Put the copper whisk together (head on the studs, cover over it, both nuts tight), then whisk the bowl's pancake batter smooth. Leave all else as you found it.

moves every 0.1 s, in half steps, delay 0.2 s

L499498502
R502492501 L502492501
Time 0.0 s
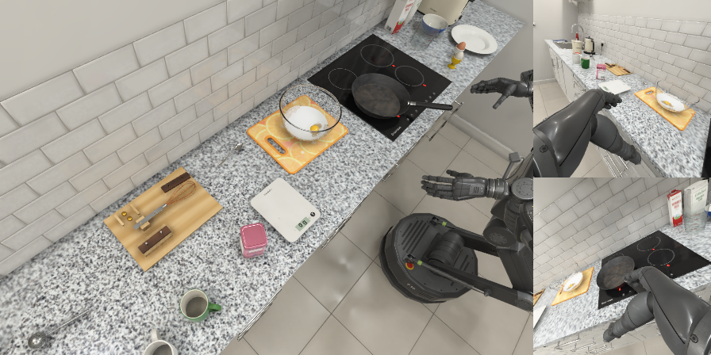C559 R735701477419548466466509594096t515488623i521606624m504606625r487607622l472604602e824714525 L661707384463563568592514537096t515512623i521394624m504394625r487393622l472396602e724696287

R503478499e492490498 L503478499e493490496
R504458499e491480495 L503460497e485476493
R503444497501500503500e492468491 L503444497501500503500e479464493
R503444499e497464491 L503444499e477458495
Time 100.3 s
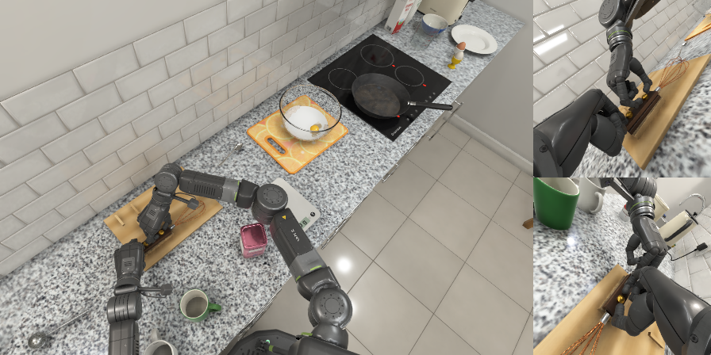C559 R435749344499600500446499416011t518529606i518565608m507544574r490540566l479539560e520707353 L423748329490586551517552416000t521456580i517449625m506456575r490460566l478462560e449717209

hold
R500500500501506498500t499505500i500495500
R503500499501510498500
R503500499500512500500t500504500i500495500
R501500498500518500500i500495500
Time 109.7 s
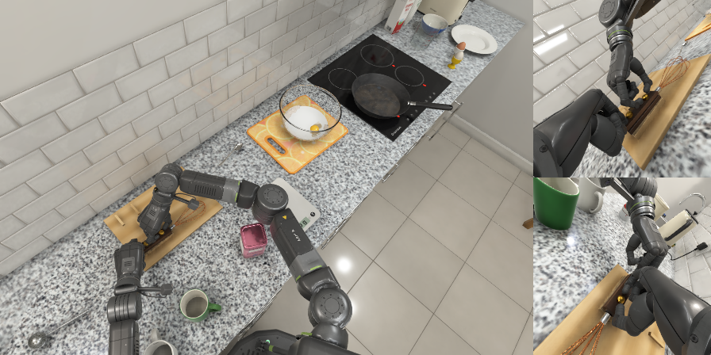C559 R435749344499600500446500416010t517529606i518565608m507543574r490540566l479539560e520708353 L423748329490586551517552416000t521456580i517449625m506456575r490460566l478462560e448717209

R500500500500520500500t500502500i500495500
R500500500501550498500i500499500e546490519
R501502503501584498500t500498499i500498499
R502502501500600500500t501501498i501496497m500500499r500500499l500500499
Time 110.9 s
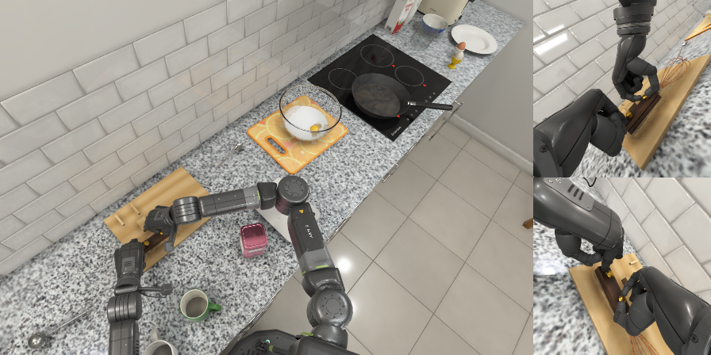C559 R436750344500600500408500538002t518534606i518560608m507543569r490541562l479540556e533704358 L423748329490586551517552416000t521456580i517449625m506456575r490460566l478462560e448717209

R501500498500620500500t500507497i502490495m500500498r500501498l500500499e407498462
R499500497501616498500t500508496 Li500502499
R499500497503584499500
R499500497501540498500t500509495i502489493m500500499r500500499l500500499
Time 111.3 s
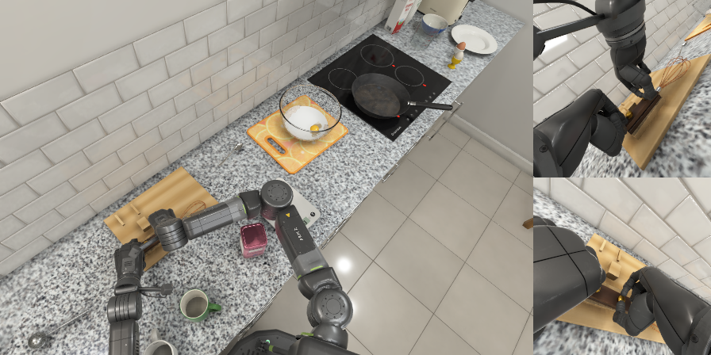C559 R437750344500600500461500592003t518534606i519559608m507544567r490542559l478541554e517704351 L423748329490586551517552416000t521456580i517449625m506456575r490460566l478462560e448717209

R499500497500510500500
Rt501510494i502488492m500500498r499500498l500501499
hold
Rt500507497i501492496r500500499
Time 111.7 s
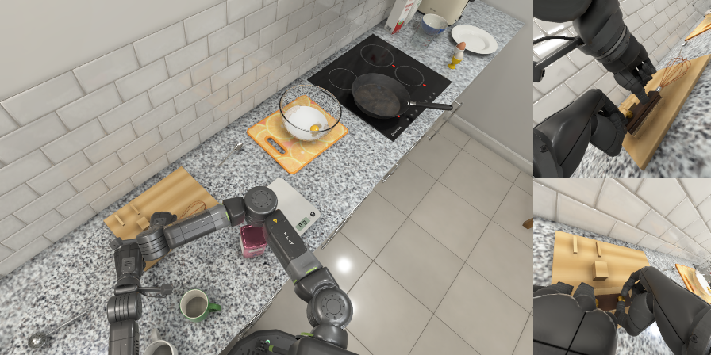C559 R437750344500600500488500599003t518534606i519559609m507544566r490542558l478541553e513705349 L423748329490586551517552416000t521456580i517449625m506456575r490460566l478462560e448717209

R500500500500496500500t500501499i501498499m500500501r501500501l500499500
R500500500500480500500t500499500i501501500
R499500502500442500500t500498500i501502500
R499500502500408500500t500497501i500503500e578492539
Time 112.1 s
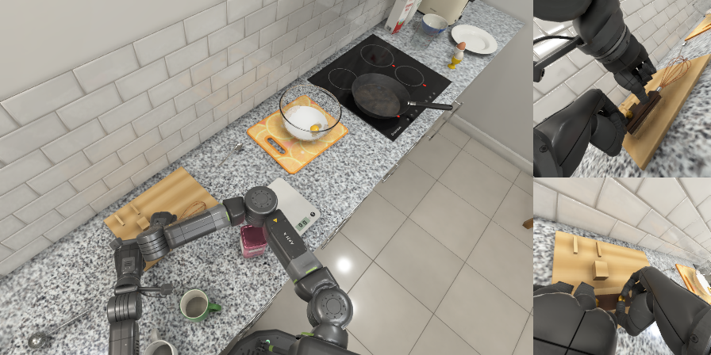C559 R437750344500600500486500599003t518534606i518559609m507544565r490542558l478541553e514705350 L423748329490586551517552416000t521456580i517449625m506456575r490460566l478462560e448717209

R499498502500392500500t500497500i500503500
R499498502500388500500t499497500i499504500m500499504r500499503l501500502
R497498501500386500500i499503499m500500506r500498503
R496500501500388500500m499500506r500497504l501499505
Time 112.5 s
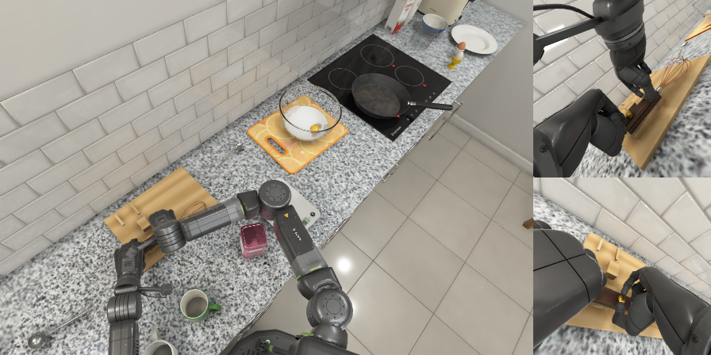C559 R437750344500600500433500575008t518530606i519563609m507544566r491542558l478540553e528704356 L423748329490586551517552416000t521456580i517449625m506456575r490460566l478462560e448717209

R496498501499396502500m499500504r500498503e537496510
R496498501497406501500m500500503r500500502l500499504
R496498501499436502500m500500502r499500502
R496498501499470502500r499501501
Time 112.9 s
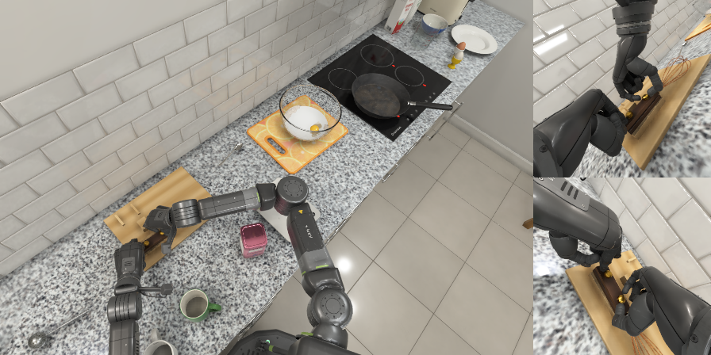C559 R437750344501600501401501512010t517529606i518565608m506543573r491539563l479539558e537704359 L423748329490586551517552416000t521456580i517449625m506456575r490460566l478462560e448717208

Rr500501501
Rr500501501 Li501503499
hold
Rr500500501
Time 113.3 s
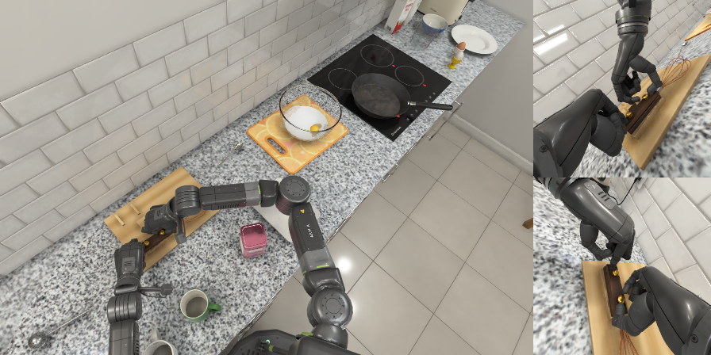C559 R436749344500600500400500492010t517529606i518565608m506543574r490540565l478539559e537704359 L423748329490585551517552416000t521456580i517449625m506456575r490460566l478462560e448717209

hold
Rt500505500i500495500
R501502498500502500500
R501504496500504500500i500495500 Li500503498
R501502496500506500500i500495500
Rt500501500i500499500
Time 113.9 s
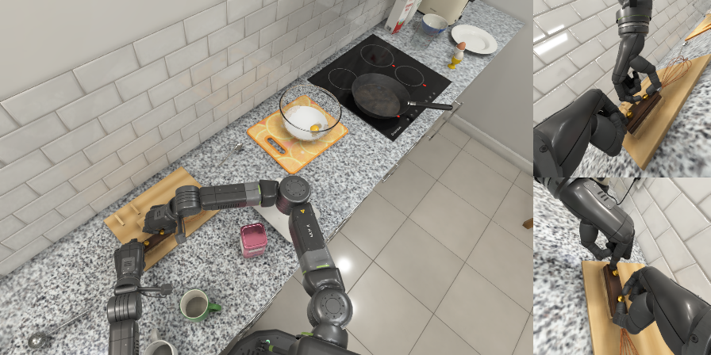C559 R437750344500600500400500493004t517533606i518561608m506543574r490540566l478539559e537704359 L423748329490585551517552416000t521456580i517449625m506456575r490460566l478462560e448717209

R499500497501504498500t500502500i500500499
R500502500501518498500t500503500i500500499
R501502498500548500500t500501500
R501500498500574500500t501505497i501492497m500500499r500500499l500500499
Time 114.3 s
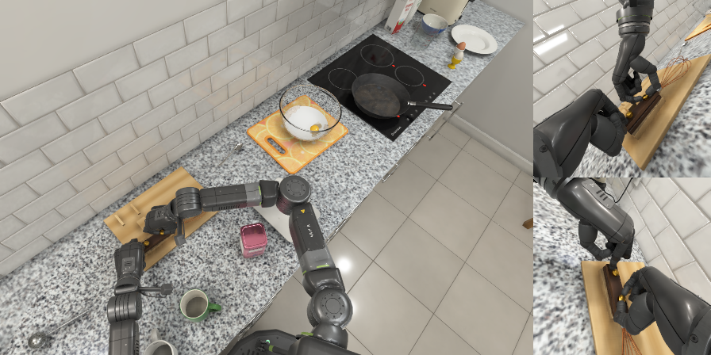C559 R437750344500600500400500499002t517535606i518561608m506543574r490540566l478539559e537704359 L423748329490585551517552416000t521456580i517449625m506456575r490460566l478462560e448717209

R499500497500586500500t502513492i503485492m500500497r500500497l501500497
R498500499500590500500t503520487i505479486
R499500497500590500500m500500497r500500497l501501497e450496486
R499500497500590500500i505479486m500500497r500500497
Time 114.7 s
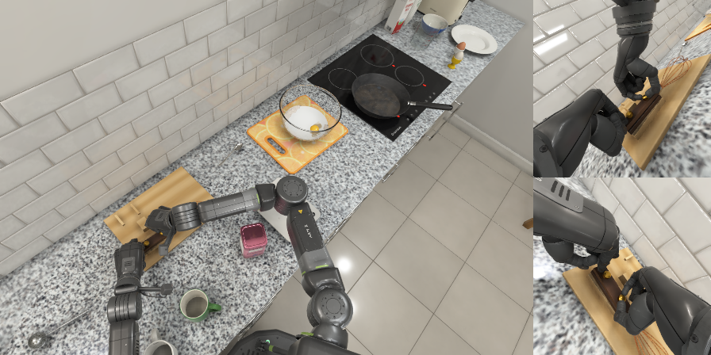C559 R437750344500600500413500549002t518535606i518561608m506544572r490540563l479539557e533704358 L423748329490586551517552416000t521456580i517449625m506456575r490460566l478462560e448717209

R499500497500588500500m500500497r500500497l500500498
R498500499501588498500m500500497r500500497l500500498
R499500497501590498500e425500464
R499500497501576498500m500500497r500501497l500501498
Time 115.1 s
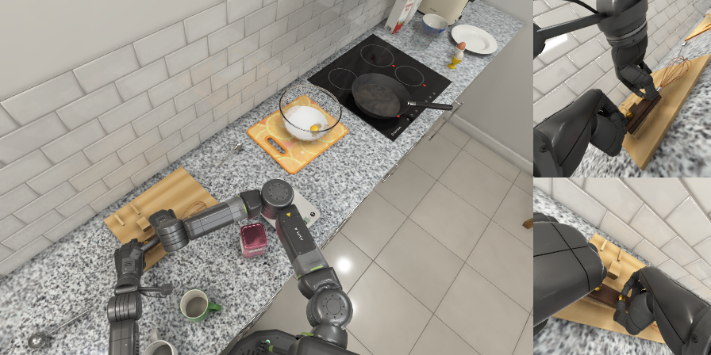C559 R437750344500600500455500589002t518535606i518560608m506544568r490540560l479540554e521704354 L423748329490586551517552416000t521456580i517449625m506456575r490460566l478462560e448717209

R498500499500544500500
Rt501518488i504481488m500500497l500501498
Rt501517489i504483489m500501498r499501499
Rt500513492i503486492m500501498r499501499
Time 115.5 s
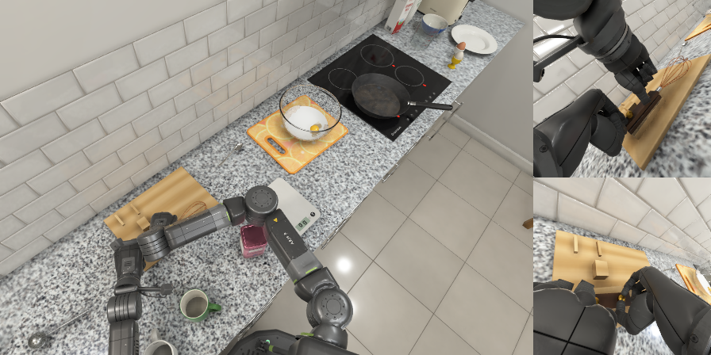C559 R437750344500600500488500599002t518535607i518560608m506544565r490541557l478541552e513704349 L423748329490585551517552416000t521456580i517449625m506456575r490460566l478462560e448717209

Rt500508495i502491495r500501499l500501499
R498500499501498498500t500503498i501496498r501500500l500500499
R498500499500496500500t500499500i499500500m500499501l500500501
R501498498500494500500i499502500r500499501
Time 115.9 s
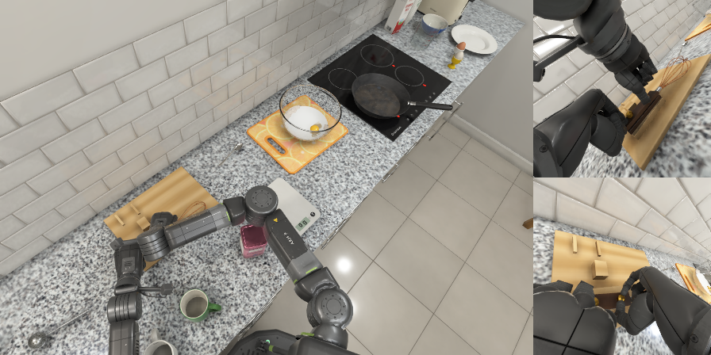C559 R437750344500600500487500599003t518534606i519560608m506545563r490542556l478542551e513704349 L423748329490585551517552416000t521456580i517449625m506456575r490460566l478462560e448717209

R501498498500490500500t500498500i499503500
R500500500501458498500t500497500i499503500
R497500501500422500500t500496501i499504500m500500502r500500501l500499501
R499500504500396500500t500497500i500502500m500500506r500500504l500500502e586494540
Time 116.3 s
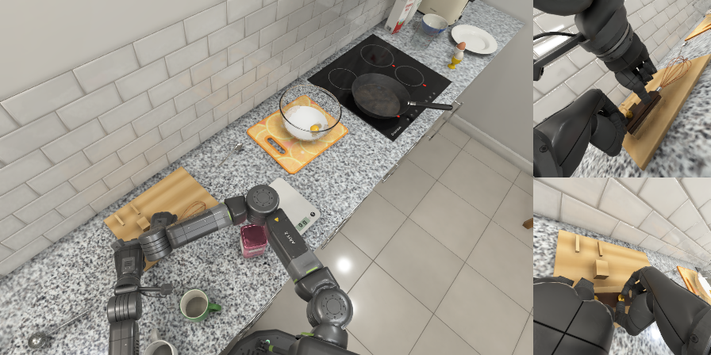C559 R437750343500600500476500597006t518532606i518563608m506544564r490541557l478541552e515704351 L423748329490585551517552416000t521456580i517449625m506456575r490460566l478462560e448717209

R499498502500390500500m500500506l501498505
R497498501500388500500m500500506r500500506l500500503
R496498501497390501500t499499500m500500505l500500503
R496498501497394501500r499500504l500500502
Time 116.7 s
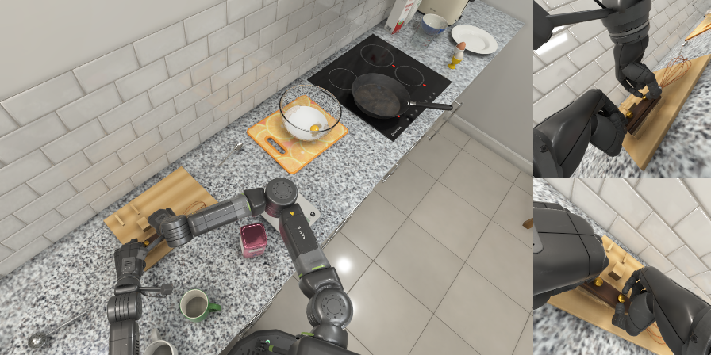C559 R437750344501600501419500559009t518530606i518565608m506543570r491540562l478540556e531704357 L423748329490586551517552416000t521456580i517449625m506456575r490460566l478462560e448717209

R496496501499400502500l501499503
R496496501499424502500r500500501e514500502
R496498501499458502500
hold
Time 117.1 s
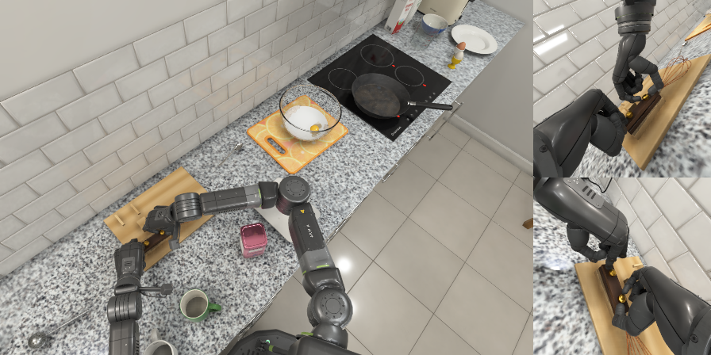C559 R437750344500600500400500498010t517529606i518565608m506543574r490540566l479539559e537705359 L423748329490586551517552416000t521456580i517449625m506456575r490460566l478462560e448717209

R499500497500496500500
R498500499
hold
hold
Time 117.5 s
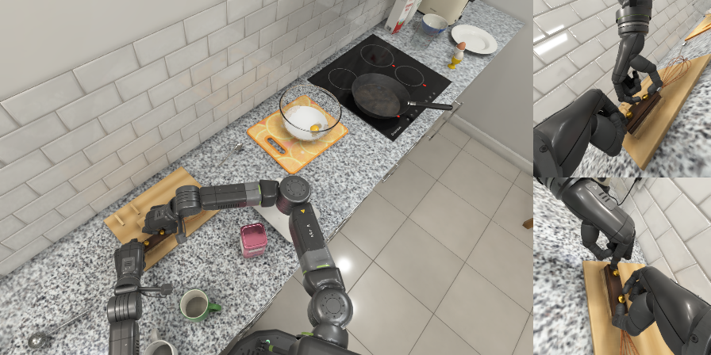C559 R437749344500600500400500491010t517529606i518565608m506543574r490540566l479539559e537704359 L423748329490586551517552416000t521456580i517449625m506456575r490460566l478462560e449717209

hold
R499500497500502500500t500505500i500494500 Li500503498
R499502497500504500500
R499502497500506500500i501494500
R500502500500506500500i500499499
